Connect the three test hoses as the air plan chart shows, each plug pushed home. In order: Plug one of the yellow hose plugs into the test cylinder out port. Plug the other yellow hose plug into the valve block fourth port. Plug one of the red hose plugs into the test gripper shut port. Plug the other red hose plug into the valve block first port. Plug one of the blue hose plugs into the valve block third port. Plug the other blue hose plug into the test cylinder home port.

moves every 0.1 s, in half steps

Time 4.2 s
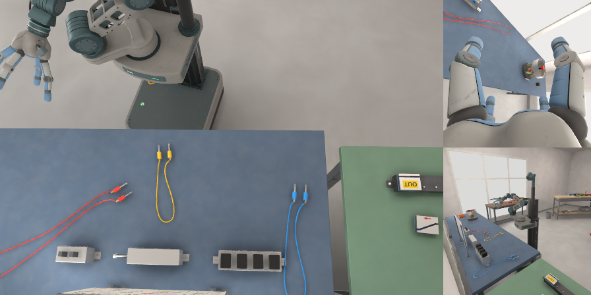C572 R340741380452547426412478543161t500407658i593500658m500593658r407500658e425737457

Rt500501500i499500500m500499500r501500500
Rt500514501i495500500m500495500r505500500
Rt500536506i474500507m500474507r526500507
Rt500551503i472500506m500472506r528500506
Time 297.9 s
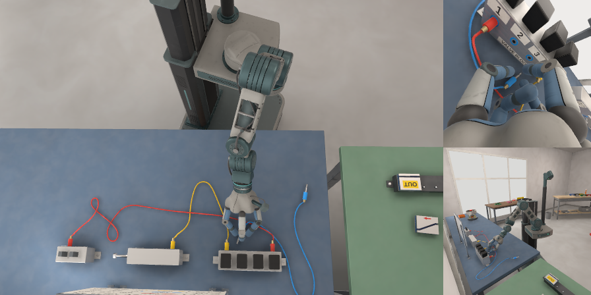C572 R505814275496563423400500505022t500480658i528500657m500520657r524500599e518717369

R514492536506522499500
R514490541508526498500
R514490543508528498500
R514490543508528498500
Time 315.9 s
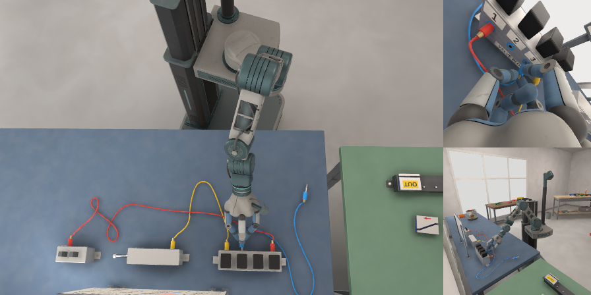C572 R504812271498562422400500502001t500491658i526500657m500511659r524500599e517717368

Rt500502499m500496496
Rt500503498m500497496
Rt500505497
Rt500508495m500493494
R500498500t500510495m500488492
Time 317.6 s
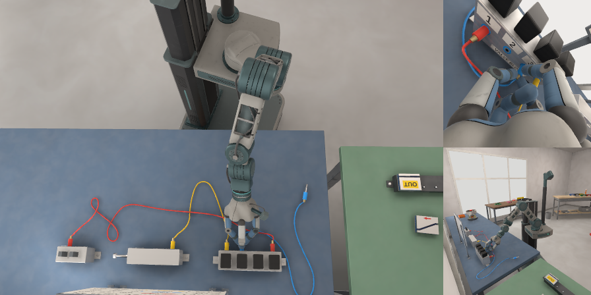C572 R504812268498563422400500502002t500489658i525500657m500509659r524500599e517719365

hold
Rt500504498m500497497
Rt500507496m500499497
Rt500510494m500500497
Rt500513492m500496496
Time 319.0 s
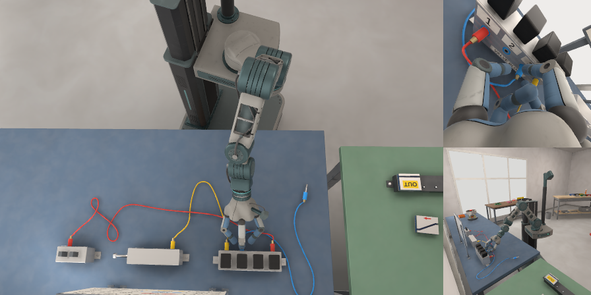C572 R504812268498562422400500502034t500471657i526500658m500523658r524500599e517718366

Rt500508501m500497500
Rt500505500m500498500
Rt500503500
hold
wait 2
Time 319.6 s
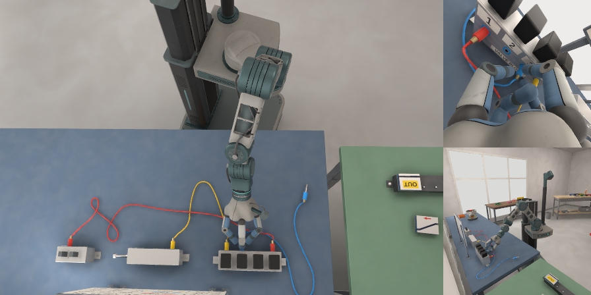C572 R504812268499562422400500502022t500480658i526500658m500520658r524500599e517718366

R503482517
R509464537503500499500
R528456555506502499500
R548464564510502500500
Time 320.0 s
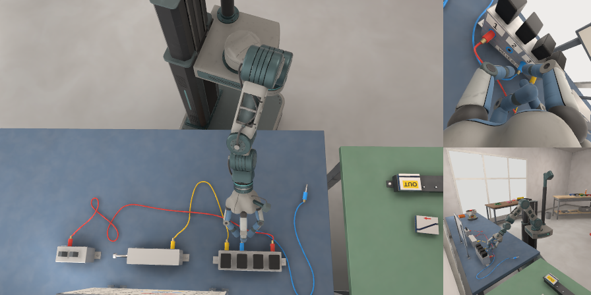C572 R505807273499563422400500502022t500480658i526500658m500520658r524500599e521713373

R573478564513502499500
R584490562516504498500
R590498559517504500500
R592500560519504501500
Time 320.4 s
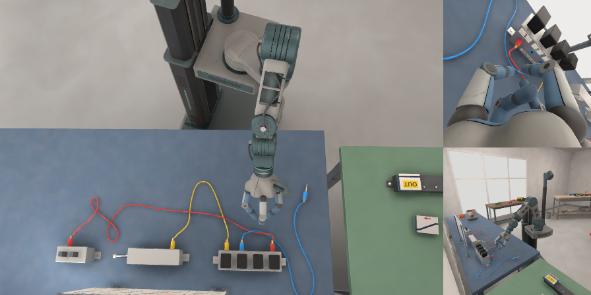C572 R523803288498571430400501504022t500480658i526500658m500520658r524500599e533708387

R594500561519504501500
R594498561517504500500
R592498560518502498500
R590500559520502499500
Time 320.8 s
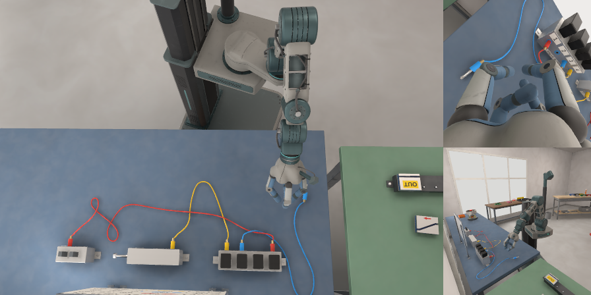C572 R543803302497580439400501507021t500480658i526500658m500520658r524500599e544706397

R589500558517504500500
R585502553517504500500
R560516533513502499500
R533528508507500500500
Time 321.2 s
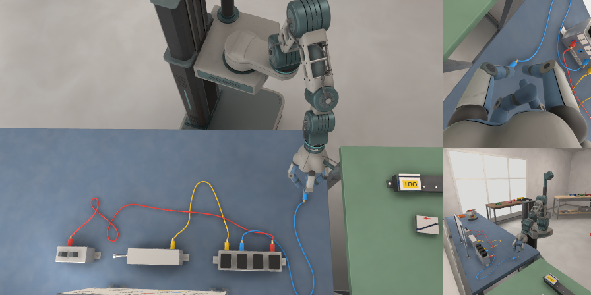C572 R559804312496586448400500509021t500480658i526500658m500520658r524500599e551707403

R514522497
hold
hold
R498500499
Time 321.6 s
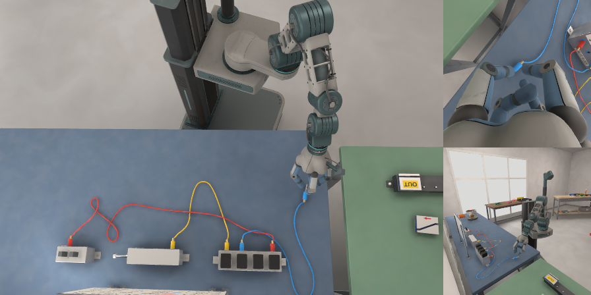C572 R561807312496587450400500509021t500480658i526500658m500520658r524500599e552707401

hold
hold
hold
R499512487494506501500
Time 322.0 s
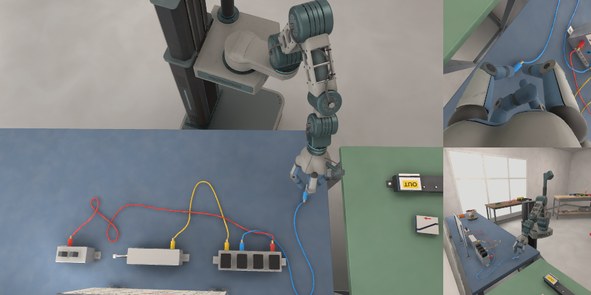C572 R561808312495586450400500509021t500480658i526500658m500520658r524500599e552707401

R496526473489514502500
R498534467487516501500
R497532469487516501500
R496528478492510502500
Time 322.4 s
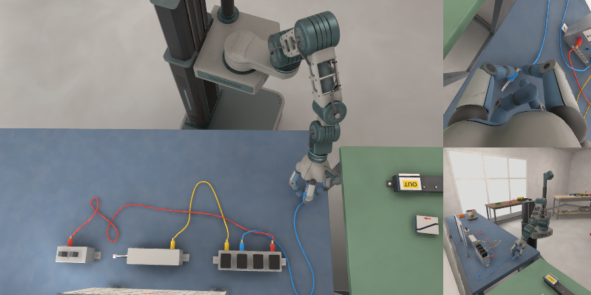C572 R560814306489582444402500519021t500480658i526500658m500520658r524500599e556711393

R499526487496504502500
R501524496
R501520498
R500512500498500499500
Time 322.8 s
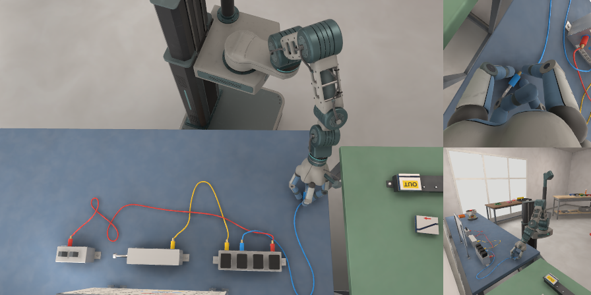C572 R560819304488581443402500521021t500480657i526500658m500520658r524500599e558714389

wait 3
Rm500501500
hold
Rm500502500
Rt500499500
Rt500507501i505500499m500495500
hold
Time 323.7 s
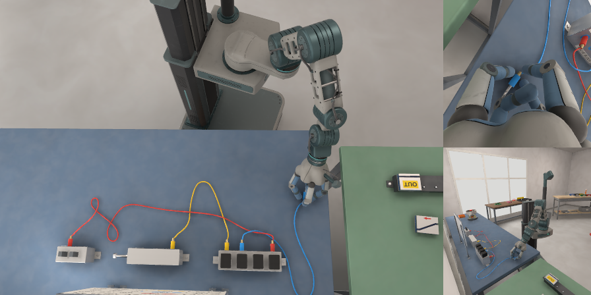C572 R560819304488581442402501521019t500481658i527500658m500520657r524500599e558714389

Rt500507501i506500500
Rt500507501i507500501
Rt500509499
Rt500509497i504500500m500498500
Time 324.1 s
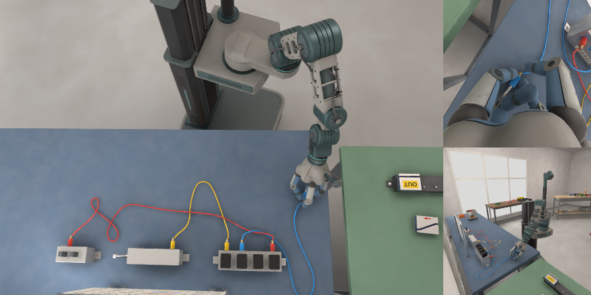C572 R561818304488580442402501521009t500490660i535500658m500517658r524500599e558714389

Rt500504496m500497499
Rt500494500
Rt500493500
Rt500493499
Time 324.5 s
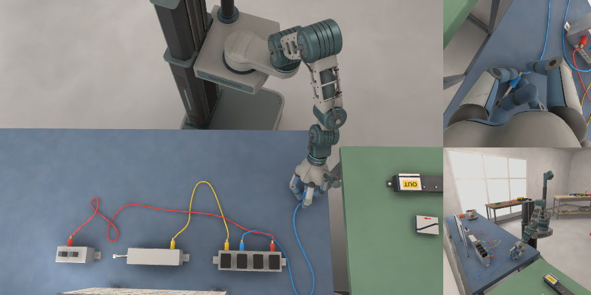C572 R560819304488580442402501521009t500488658i537500657m500517658r524500599e558714389

Rt500494499
Rt500498499
Rt500503500
Rt500505500m500495500
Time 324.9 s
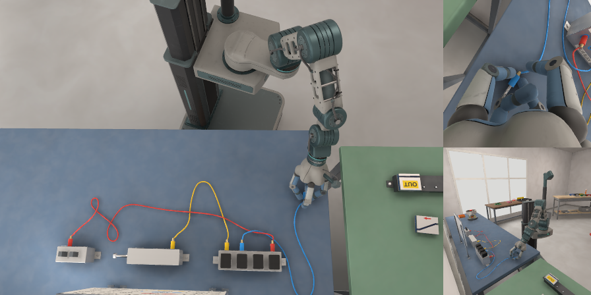C572 R560819304488581442402500521012t500484657i537500657m500515657r524500599e558714389

Rm500491496
Rt500505500
Rt500508500
hold
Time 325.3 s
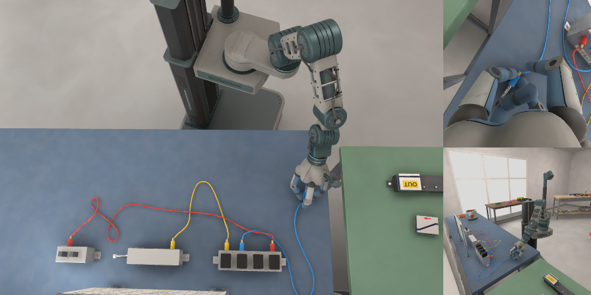C572 R560819304488581442402500521008t500487658i537500657m500513657r524500599e558714389

Rt500509498
Rt500508496
Rt500504496
Rt500497498
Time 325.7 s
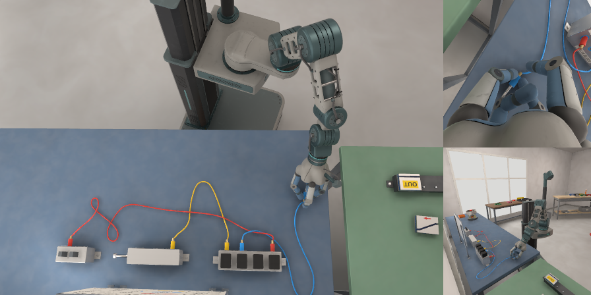C572 R560818304488580442402501521007t500489659i537500657m500515658r524500599e558714389

Rt500494499
Rt500497498
Rt500501498
Rt500505498m500493497
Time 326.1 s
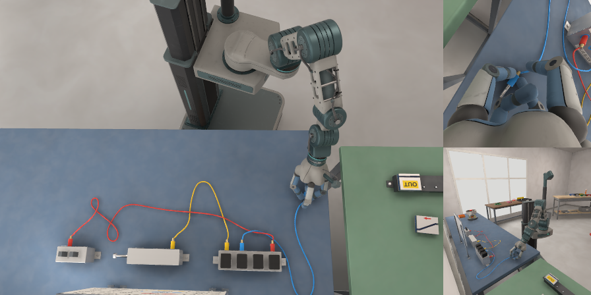C572 R560819304488581442402500521008t500484657i537500657m500511656r524500599e558714389

Rt500509499
R499504502502498501500t500503500
R491504503502490501500t500502500m500492496
R482504505503480502500
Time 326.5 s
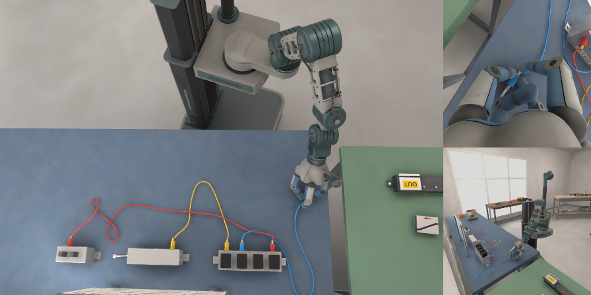C572 R560819304490580442402500518008t500485658i537500657m500511656r524500599e557713389

R474504506503472502500
R468506507503468502500
R467506509505466503500t500504498m500494497
R467506509505466503500m500494497
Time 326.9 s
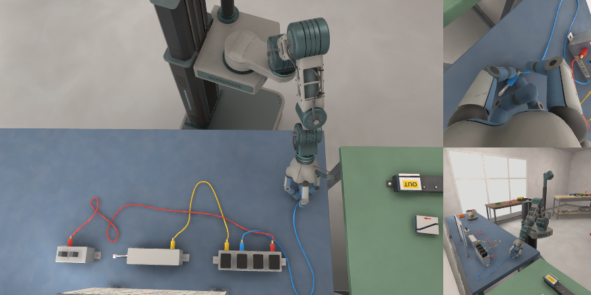C572 R555818305501581442400498496007t500484659i537500657m500509655r524500599e549710389

R467506509505466503500
R467506509503464502500t500503499
R468506507503464502500
R467506506505466503500
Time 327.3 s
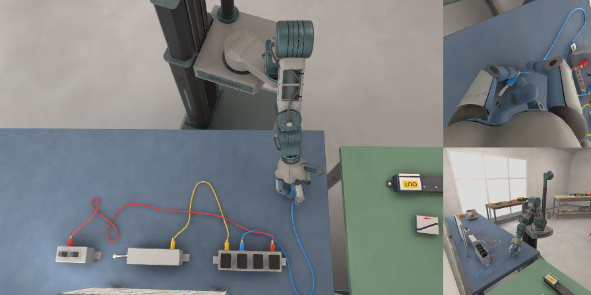C572 R549818307514582444404497471006t500484659i537500657m500509655r524500599e539709387

R468506507505466503500
R468506507503464502500
R467504509503464502500e446498476
R468504507502464504500
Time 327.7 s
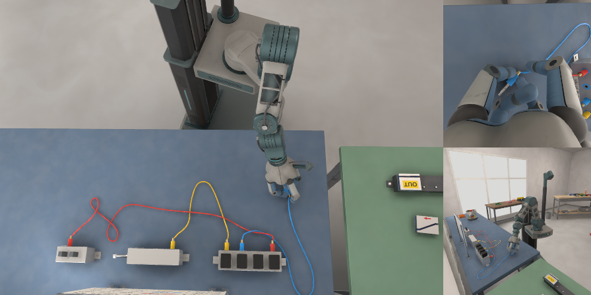C572 R543818308526583451415496448006t500484659i537500657m500509655r524500599e529708384

R468506507502464504500
R470506509503464502500m501495498
R468506507505466503500m501495498
R469504506505466503500m501495498
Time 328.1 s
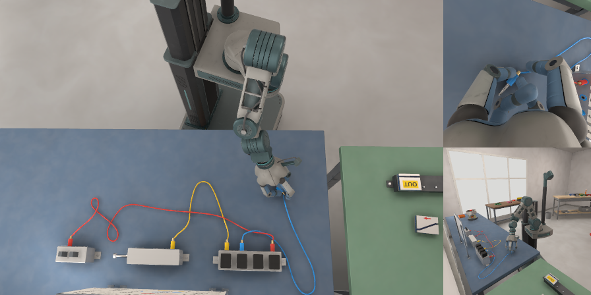C572 R538818309536584460430495428006t500484659i537500657m500509656r524500599e520709379

R469504506502464504500m501495498
R469504506502464504500m501495498
R468504507503466502500m501495498
R471506507503464502500m501495498
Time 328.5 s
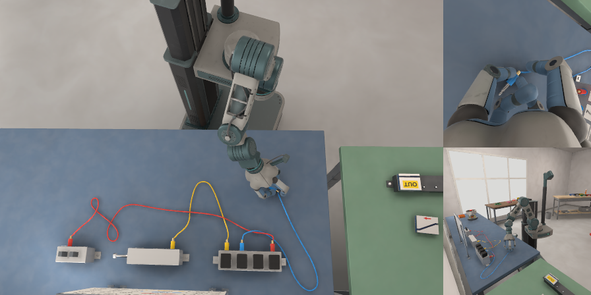C572 R532818311543586471451495413006t500484659i537500657m500509656r524500599e513710375

R469504506502464504500m501495497
R469504506502466504500m501495497
R469504506503466502500m501495498
R469504506503464502500m501495498
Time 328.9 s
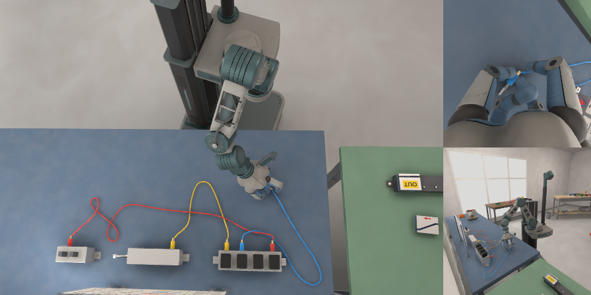C572 R527818312547587484474496404006t500484659i537500657m500509656r524500599e506712370

R469504506502464504500m501495498
R471504507502464504500m501495497
R471504507502466504500m501495497
R471504507503466502500m501495498
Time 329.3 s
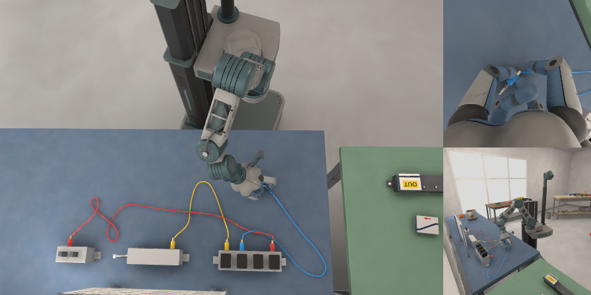C572 R521818314548588497499497400006t500484659i537500657m500509656r524500599e501715366

R472504505503464502500m502496498
R472504505502464504500m502496498
R472504505502466504500
R472504505502468504500
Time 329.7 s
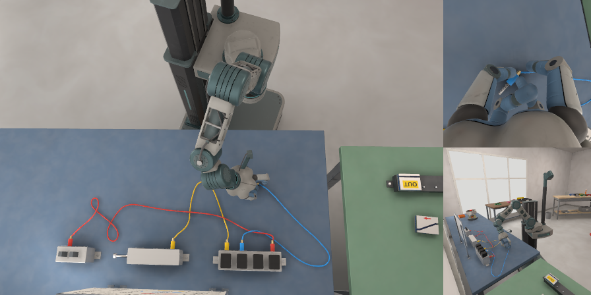C572 R515818315545589510524499403006t500484659i537500657m500509656r524500599e497718361

R477504506502472501500
R482504505502480501500
hold
hold
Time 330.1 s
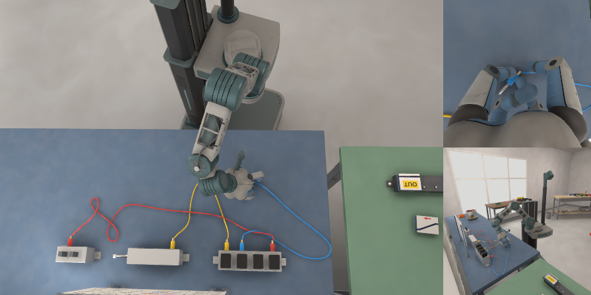C572 R512818316542589518538500408006t500484659i537500657m500509656r524500599e496720359

hold
hold
Rt500497500i502500500m500502500
hold
